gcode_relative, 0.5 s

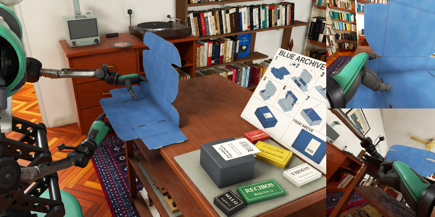R 401 40 666, 66 61 -45, 35 27 89, 0, tips 33 78 94, 28 109 122, 5 40 64, -10 38 59, -22 37 54. L 605 115 762, 32 -73 -60, -92 -9 -38, 76, tips 18 -1 125, 21 -92 125, 4 -92 125, -12 -93 121, -27 -94 107. Base. Camera 188 -1024 1298, 37 81 -46, 91 -42 -2

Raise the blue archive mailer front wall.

T1 G91 G1 X10.2 Y-7.7 Z46.1 A-9.0 B0.9 C-2.2 S0.0
T1 M100 (index) 0.4 0.9 -1.1
T2 G91 G1 X0.0 Y0.0 Z0.0 A0.0 B0.0 C0.0 S77.4
T2 M100 (thumb) 0.0 0.9 -1.0
T2 M100 (index) -0.4 -1.7 -1.0
